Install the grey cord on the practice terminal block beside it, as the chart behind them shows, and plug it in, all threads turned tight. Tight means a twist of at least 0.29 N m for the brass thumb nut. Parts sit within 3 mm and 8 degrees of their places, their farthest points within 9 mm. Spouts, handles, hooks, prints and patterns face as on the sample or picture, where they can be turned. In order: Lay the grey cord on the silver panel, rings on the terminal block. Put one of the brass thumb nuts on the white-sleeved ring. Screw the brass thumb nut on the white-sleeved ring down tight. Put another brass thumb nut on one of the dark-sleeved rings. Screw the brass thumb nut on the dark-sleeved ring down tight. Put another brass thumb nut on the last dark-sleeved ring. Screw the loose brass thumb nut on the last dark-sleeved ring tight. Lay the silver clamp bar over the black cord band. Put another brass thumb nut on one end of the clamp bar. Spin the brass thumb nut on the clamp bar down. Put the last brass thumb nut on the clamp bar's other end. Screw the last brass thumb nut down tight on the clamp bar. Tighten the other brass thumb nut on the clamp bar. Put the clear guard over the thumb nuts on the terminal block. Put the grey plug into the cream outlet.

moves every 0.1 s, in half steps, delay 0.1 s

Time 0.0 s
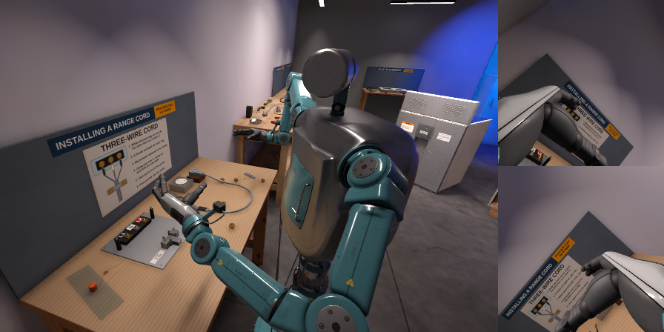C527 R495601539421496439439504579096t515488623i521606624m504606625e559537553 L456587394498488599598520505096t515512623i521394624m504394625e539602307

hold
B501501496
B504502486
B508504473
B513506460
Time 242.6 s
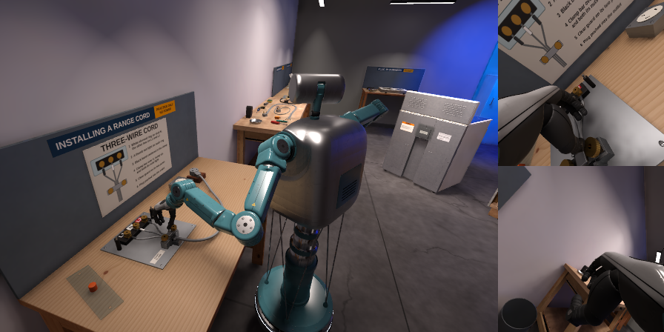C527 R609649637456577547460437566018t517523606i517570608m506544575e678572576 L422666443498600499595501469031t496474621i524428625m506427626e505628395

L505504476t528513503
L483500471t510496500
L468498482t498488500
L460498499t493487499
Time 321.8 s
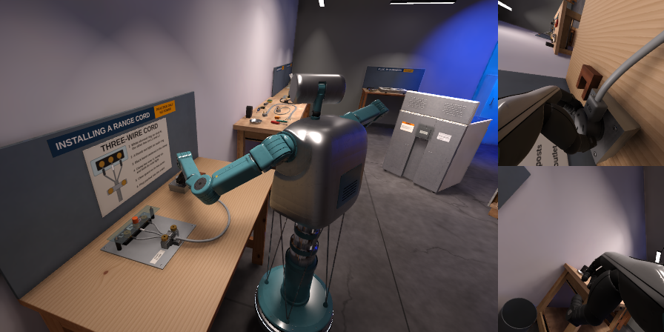C527 R610649637456577547460437567018t517523606i517570608m506544575e678572576 L411665536448585511477498403045t514483624i523421626m505425625e463626446

hold
Lt502478495i500509498m500512497
L501498502500498500500t499500500i500501500m500501500
L502498501500496500500t500501500i500499500m500499500
L502498499500496500500t500501500i499498500m500498500
L500498500500496500500t500500499i499498500m500498500
Lt500501500i500497500m500498500
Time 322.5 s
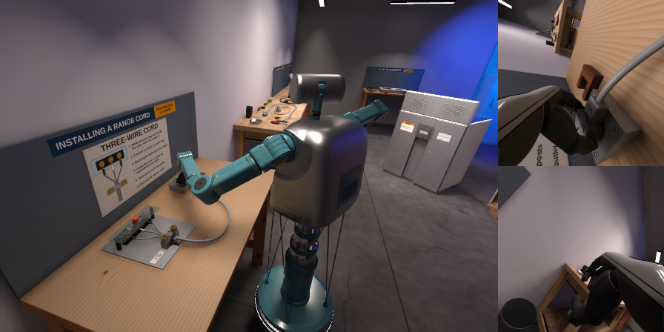C527 R610649637456577547460437567018t517523606i517570608m506544575e678572576 L411665536447584510479499402050t514486624i523420626m506423625e463626446

L500496500500502500500t501509500i500492500m500493500
L500492500500506500500t501514500i501488500m500488500
L499486498t501509500i501492500m501491500
L499480498t500503500i501498500
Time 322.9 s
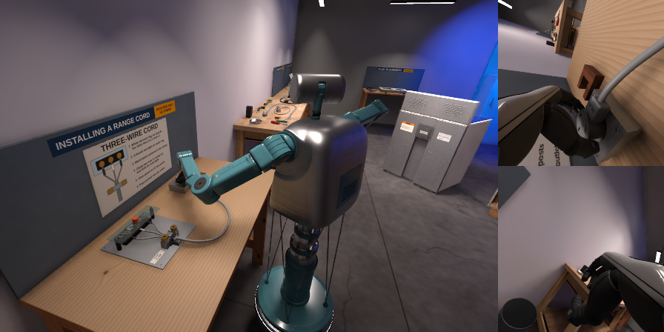C527 R610649637456577547460437567018t517523606i517570608m506544575e678572576 L411664536448584511478499402065t515494624i523412626m506416625e463625446

L500474500t500499500i500502500
L502472499
L510470493499498502500t500499500
L520466482497494503500t500497500i500501500m500503500
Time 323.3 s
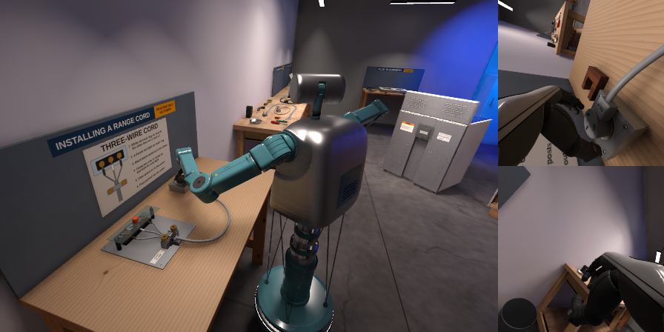C527 R610649637456577547460437567018t517523606i517570608m506544575e678572576 L411659536448584511478499403071t515497624i523410626m507411625e462624446

L538468466495490506500t500491500i500507500m500505500
L555472453495486510500t500495500i500511500m500505500
L569476443493484512500t500495500m500505500
L574480439493482512500t500496500i500504500m500505500
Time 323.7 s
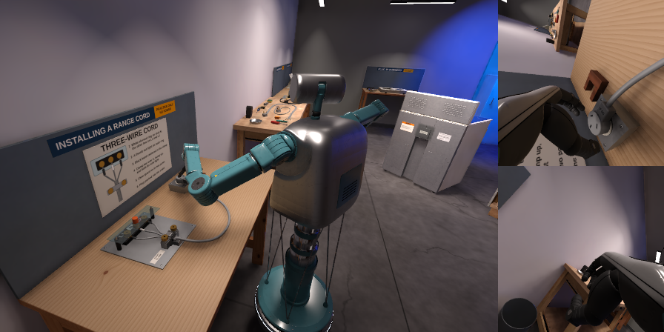C527 R610649637456577547460437567018t517523606i517570608m506544575e678572576 L419652529443582505484495401060t515490624i523416626m507415625e463621437

L566484448493484510500t500501500i501500500m500501500
L552488458494486508500t500490499i500505499m500505499
L529494477t500498500i500501500m500502500
L510498491t500493500i500503500m500504500
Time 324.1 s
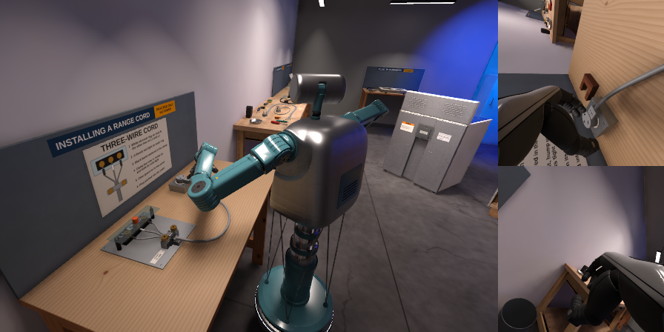C527 R610649637456577547460437567018t517523606i517570608m506544575e678572576 L432648518436577494496490401052t515488624i524421625m507419625e465619426

Lt500502500i500498500m500499500
Li500498500m500499500
hold
hold
